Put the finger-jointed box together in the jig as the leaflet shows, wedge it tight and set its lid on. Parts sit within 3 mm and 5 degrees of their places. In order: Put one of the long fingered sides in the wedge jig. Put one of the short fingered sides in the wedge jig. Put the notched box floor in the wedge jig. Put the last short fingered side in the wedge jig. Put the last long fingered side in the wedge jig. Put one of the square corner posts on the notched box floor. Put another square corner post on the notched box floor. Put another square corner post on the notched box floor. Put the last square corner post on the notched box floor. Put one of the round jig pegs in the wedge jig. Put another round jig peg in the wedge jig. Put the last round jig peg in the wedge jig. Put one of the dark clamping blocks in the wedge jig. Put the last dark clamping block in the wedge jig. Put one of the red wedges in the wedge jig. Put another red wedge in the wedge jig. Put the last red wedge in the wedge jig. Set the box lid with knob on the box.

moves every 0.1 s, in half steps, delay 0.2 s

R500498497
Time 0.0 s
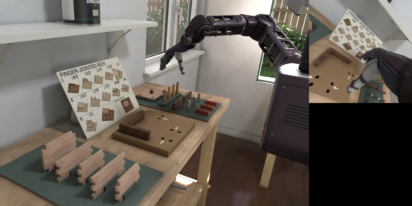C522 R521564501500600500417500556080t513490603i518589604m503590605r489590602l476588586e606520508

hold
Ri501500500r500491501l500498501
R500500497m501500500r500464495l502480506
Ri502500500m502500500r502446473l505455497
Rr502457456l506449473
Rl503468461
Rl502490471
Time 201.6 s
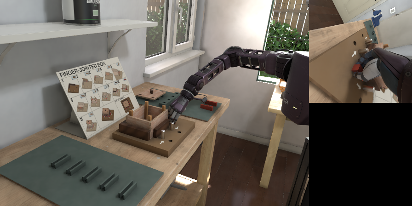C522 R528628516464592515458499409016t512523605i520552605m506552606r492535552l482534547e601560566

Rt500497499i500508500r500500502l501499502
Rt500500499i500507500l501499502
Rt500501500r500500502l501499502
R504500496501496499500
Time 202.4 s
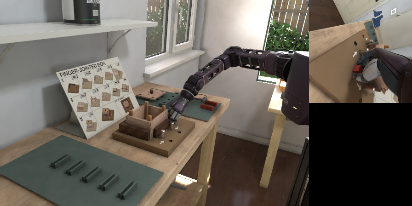C522 R529628516464592515461500408028t512519605i520561605m506559605r492534554l482533550e601560566

R518498499501464501500i500498500
R508500511498462507500i500498500
R501500516497462511500
R501500516497462514500
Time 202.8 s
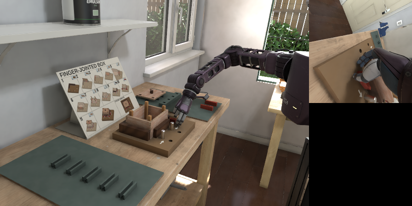C522 R534627514465593511479504402027t512520605i520560605m506559605r492533555l482533550e602559566

R501500516497460514500
R501500516496462513500
R501500513496464513500
R496500513497472511500
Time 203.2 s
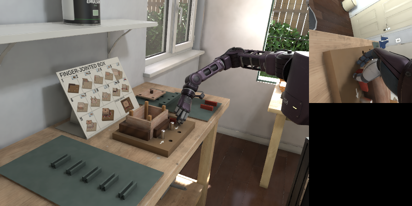C522 R534627517455589497508501400026t512520605i520559605m506559605r492533555l482533550e605562567

R489500511498482507500
R479500512
R473500512e476498490
R470500515e479498490
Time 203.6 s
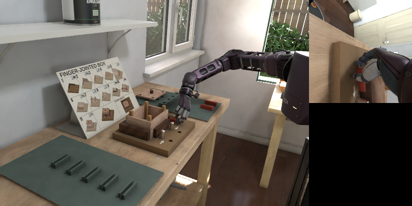C522 R532627520451586487524499403026t512520605i520559605m506559605r492533555l482533550e603564566

R469498517
R470500515
R472500514
R476498510
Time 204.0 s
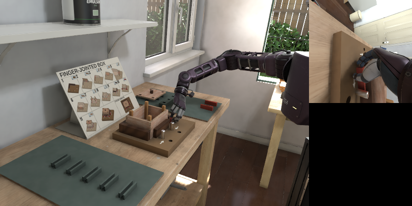C522 R526627523451587487524499403026t512520605i520559605m506559605r492533555l482533550e599565564

R483498508m499500500
R490498504
R496500501
hold
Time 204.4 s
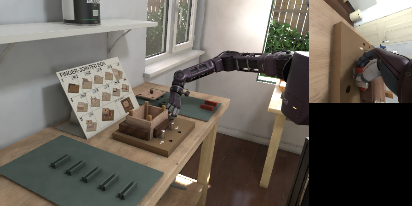C522 R522627525452587487524499403026t512520605i520559605m505559605r492533555l482533550e596566562

hold
hold
R499498499m500500501
R496498501
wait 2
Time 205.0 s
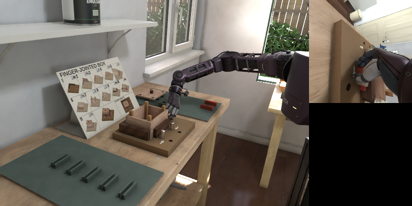C522 R521627526451587487524499403026t512519605i520559605m505559605r492533555l482533550e595566562

hold
hold
R517492495t500496500i500504500m500504499
R533484493501502499500
R541472496503508494500
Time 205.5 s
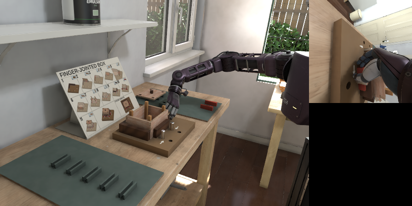C522 R521627526451587487524499403026t512519605i520559605m505559606r492533555l482533550e595566562

R540462501502514487500m500501500
R537450506502522482500
R538446513502528476500
R550456529502530476500
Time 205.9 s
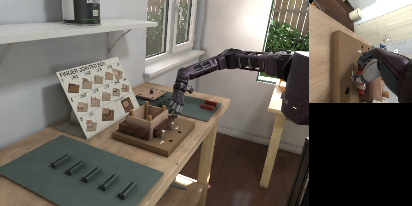C522 R528622526455589492518500402034t512516605i520562605m505563605r492533555l482533550e603561567

R566476548499528476500
R577496565497528480500
R582506573496526482500
R585512576496526482500
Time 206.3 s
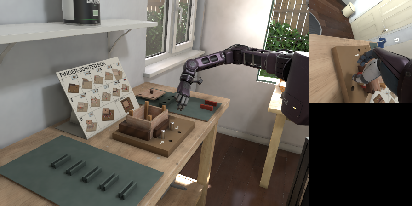C522 R539615533469595499498499400034t512516605i520563605m505563605r492533555l482533550e615557571

R585514576496524482500
R582514576497524483500
R582516576497524483500
R582514576497524483500
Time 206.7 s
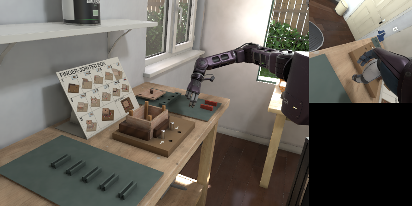C522 R556617548480598501481497402034t512516605i520563605m505563605r492533555l482533550e631555574

R584514578496524482500
R582514576496524482500
R577514570496524484500
R561512555499520487500
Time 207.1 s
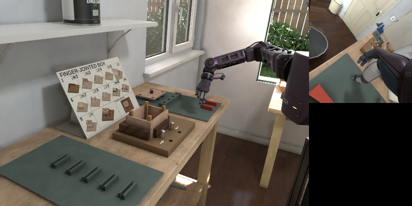C522 R573620564492600501464498407034t512516605i520563605m505563605r492533555l482533550e643553573

R542506537500514492500
R521504519500506494500e514516500
hold
hold
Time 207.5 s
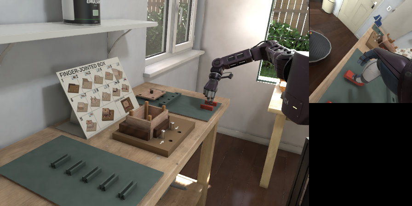C522 R584622574499600500453499412034t512516605i520563605m505563605r492533555l482533550e648552573

hold
hold
hold
hold
hold
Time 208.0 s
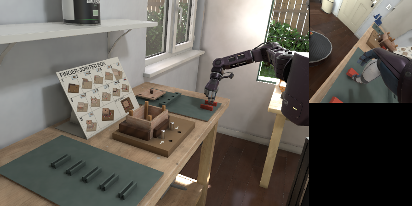C522 R584623575500600500453500412034t512516605i520563605m505563605r492533555l482533550e649553573

R497500497
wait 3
R499508499
R499520499
R499536499
R500544497
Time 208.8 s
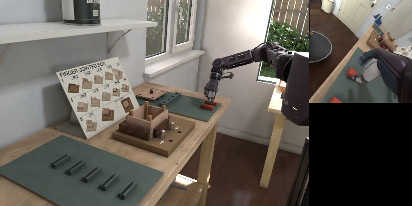C522 R584624575500600500453500412034t512516605i520563605m505563605r492533555l482533550e648554573

R500542497
R500532497
R500516497
hold
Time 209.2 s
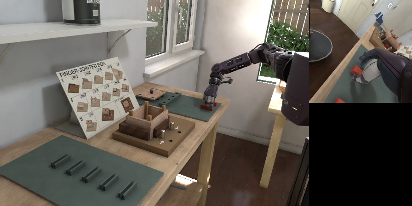C522 R584632575500600500453500412034t512516605i520563605m505563605r492533555l482533550e644555573

hold
hold
hold
Rt500511500i500489500m500489500
Rt501505499i500499500m500499500
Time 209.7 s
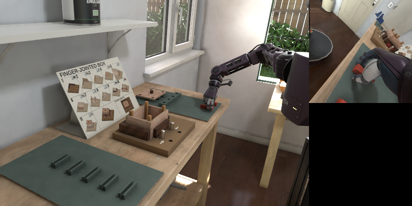C522 R584633575500600500453500412034t512516605i520563605m505563605r492533555l482533550e644555573

Rt500504500i500497500m500497500
Rt500504500i500495500m500495500
Rt500503500i500495500m500495500
Rt500504500i500495500m500495500
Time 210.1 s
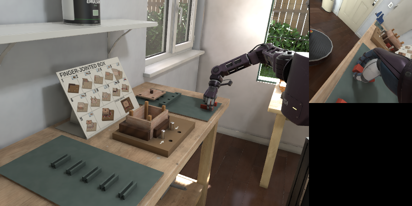C522 R584633575500600500453500412022t513522604i520557605m505557605r492533555l482533550e644555573

Rt500503499m500499499
Rt501507498i499496499m500497499r500501498l500500498
R493490498r500500497
R483474500t501507498i499496498m500497499l501500498
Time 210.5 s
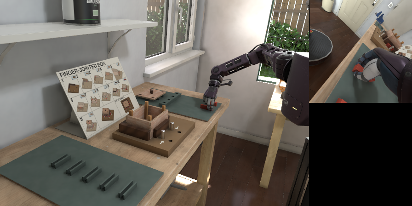C522 R584633575500600500453500412016t513525604i520554606m505553605r492533555l482533550e644555573

R466450502m500497499r500500498l501501498
R448424503r500500498
R434416486501506499500r500500498l500500498
R431432455504514496500
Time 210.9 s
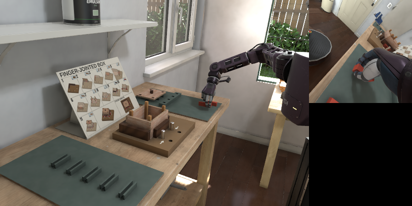C522 R580627575500600500453500412015t513526604i520553605m505553605r492534552l482533547e643555573

R435454421506522494500t500506499r500501498l500500498
R441474399507526493500
R444486387506528492500
R444492385506530492500
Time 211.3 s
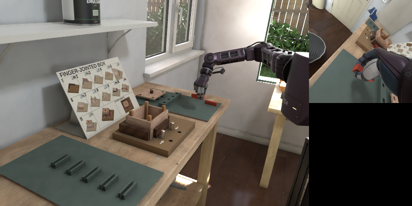C522 R566614563504600503442505418015t512525604i520553605m505553605r492534550l482534545e639554574

R442492383506532492500i500496500r500501499l500501499
R442490383507532493500
R444490385507530493500e417508492
R444492385507530493500e403504486
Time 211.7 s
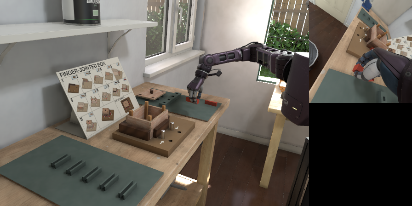C522 R555613541511599507428512432015t512525604i520553605m505553605r492535549l482534544e628555573

R444492385507532493500
R444492385507534493500
R444492385506534494500
R444494387504536499500
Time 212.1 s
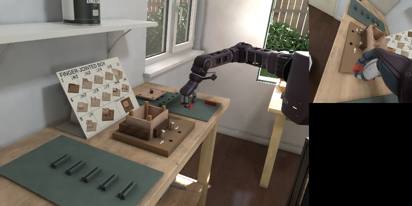C522 R544611520517598509416520449015t512525604i520553606m505553605r492535548l482535544e607556569

R442496389503540503500
R444498393501542507500e403500432
R446500399500544511500e412498427
R449500407500544514500e422486425
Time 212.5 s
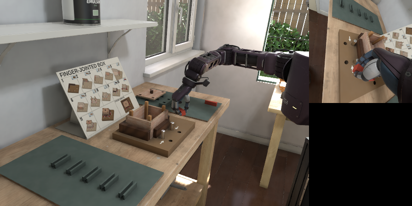C522 R533611498519598507406520472015t512525604i520553606m505553605r492535548l482535544e586558556

R452502410500542514500t502507498e423474415
R450502412500542514500
R449502410498542516500
R450502409498542516500
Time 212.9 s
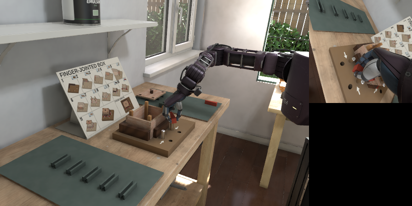C522 R522611481512599503401512500014t513526604i520553606m505553605r492535548l482535544e571554540

R453506414500540514500
R456508423501538513500
R460522447500532511500
R465540478500522508500
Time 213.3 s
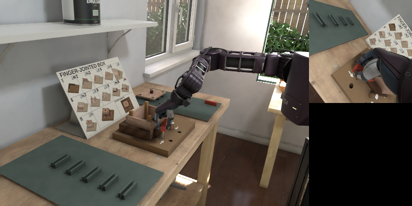C522 R513612466504600500403504524014t513526604i520553606m505553605r492535548l482535544e563557525

R473552504500514503500
R480552514501510501500
R489536511e491444467
R496518504
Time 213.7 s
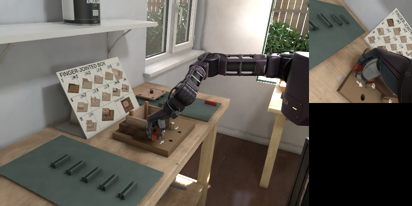C522 R506621463501600500408501538014t513526604i520553606m505553605r492535548l482535544e559562512

hold
hold
hold
hold
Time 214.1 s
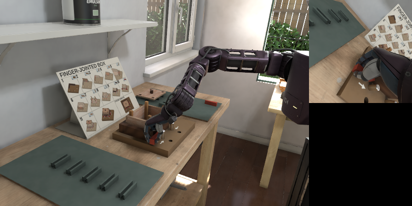C522 R505624463500600501408500539014t513526604i520553606m505553605r492535548l482535544e558553509

hold
R506498497
hold
R504498499
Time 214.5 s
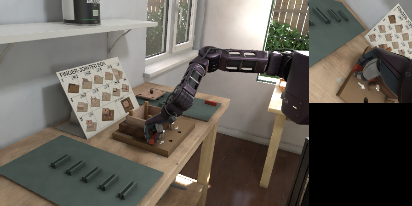C522 R505624463500600500408500539014t513526604i520553606m505553605r492535548l482535544e558553509

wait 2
R497508503501504501500
R493516510
R493520507501504501500e497498489
R497516503e499492490
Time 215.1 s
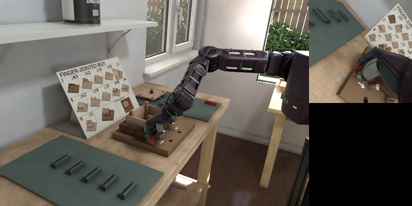C522 R505625464500600501408499540014t513526604i520553606m505553605r492535548l482535544e558555509

hold
hold
hold
hold
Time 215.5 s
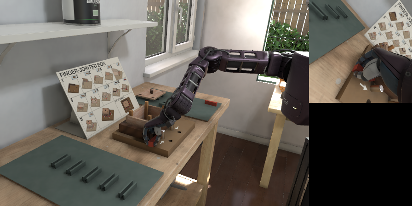C522 R504627465499600501409499541014t513526604i520553606m505553605r492535548l482535544e558554507

hold
R501500499t500505499m500498500
Rt500502500i500499500m500499500
Rt500499500i500501500m500501500
Rt500497500i500504500m500504500
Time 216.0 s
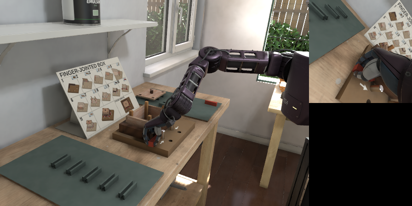C522 R504627465499600501409499541015t513525604i520553606m505553605r492535548l482535544e558554507

Rt500496500i500505500m500505500
hold
Ri500503500r500500502l500500501
Rm500501500r500500503l501498503
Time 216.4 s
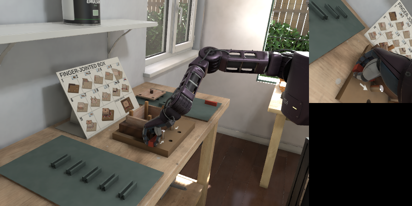C522 R504628465499600501409499541021t513522604i520556606m505556605r492535548l482535544e558554507

Rm500501500r500499503l500499504
Ri499500500
R501498496r500500502l500500503
R496498484500494500500r500500502
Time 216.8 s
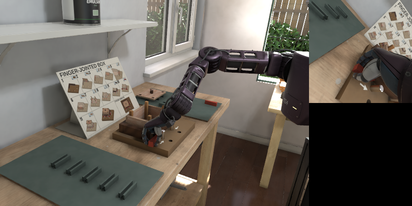C522 R504628465499600501409499541025t513521605i520559606m505558605r492535551l482533547e558554507

R490496473499486499500
R492496466499478499500r500500502l500500501
R499496467499472499500
R510496476500466500500
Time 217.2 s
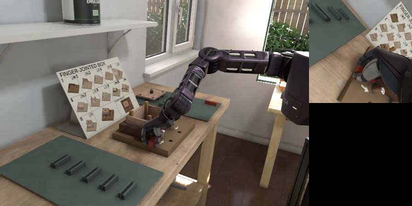C522 R502627462500600501407500536025t513521605i520559606m505559605r492535553l482533549e558554505

R520494489499462501500r500499501
R524494499499466501500
R521494505500476500500e505486528
R520496514500486500500e505484526
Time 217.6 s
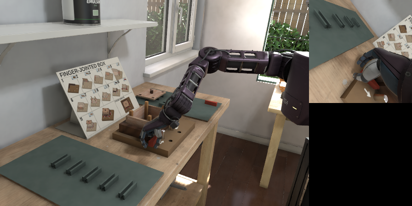C522 R504627458500600500401500514025t513520605i520559606m505559605r492534555l482533550e559553510

R518498524
R519500531
R519500531
R519500529
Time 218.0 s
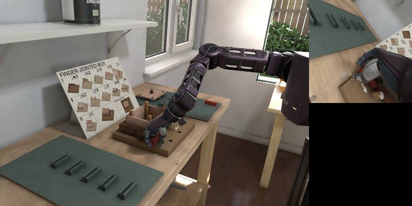C522 R507626461500600500400500505026t513520605i520559606m505559605r492534555l482533550e559551514

R518498527
R515498521
R510498516
R507500507
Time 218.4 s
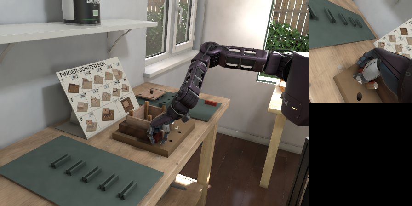C522 R510626467500600500400500505026t513520605i520559606m505559605r492534555l482533550e561551520

hold
hold
hold
R503498500
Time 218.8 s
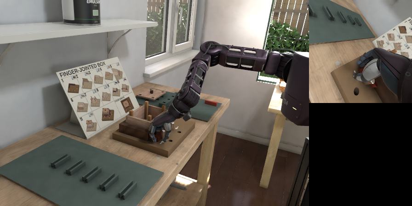C522 R512626470500600500400500505026t513520605i520559606m505559605r492534555l482533550e562550522

R504498501
hold
R503498500
hold
hold
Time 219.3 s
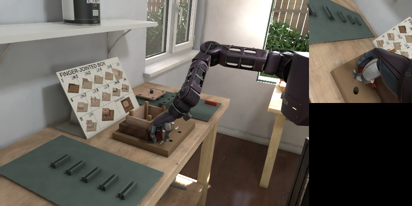C522 R512626470500600500400500505026t513520605i520559606m505559605r492534555l482533550e562550523

hold
R504488485t500495500i500504500m500504500
R509472472
R519442468500496500500t500496500e500462492
R527418476500490500500e508442506
R538408499500486500500e521434530
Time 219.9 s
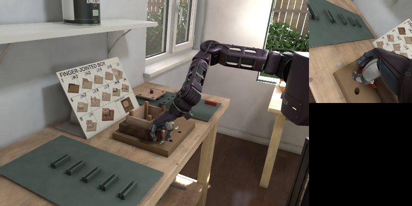C522 R513621466500600500400500504033t512516605i520563606m505562605r492534555l482533550e562547521

R543416525500486500500
R546442561501490499500
R545470590501492499500
R547490608501492499500e571494607
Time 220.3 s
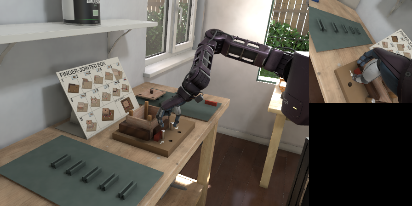C522 R521606470499600500400499496034t512516605i520563606m505563605r492534555l482533550e568536530

R548496612500492500500e582502607
R548498612e590518605
R549498614e602534602
R551500612500506497500
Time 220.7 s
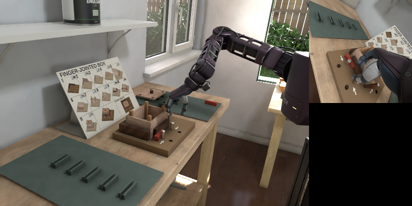C522 R530604492499600500400499491034t512516605i520563606m505563605r492534555l482533550e583537551

R552502611497514497500
R555506605497526497500e609546564
R558508603497536497500
R557510601497542497500
